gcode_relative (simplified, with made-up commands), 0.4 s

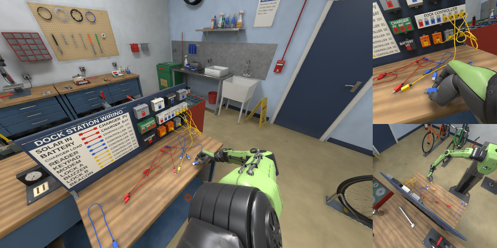R 299 -578 37, 47 55 -69, 79 -61 5, 2, tips 17 35 123, 16 60 125, 6 45 63, -10 43 56. Base. Head -60 36. Camera 93 -77 742, 41 -70 -58, -86 -50 0

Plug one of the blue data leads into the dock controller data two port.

G91 G1 X-1.2 Y2.4 Z-7.4 A-0.5 B-0.1 C-0.3 S0.0
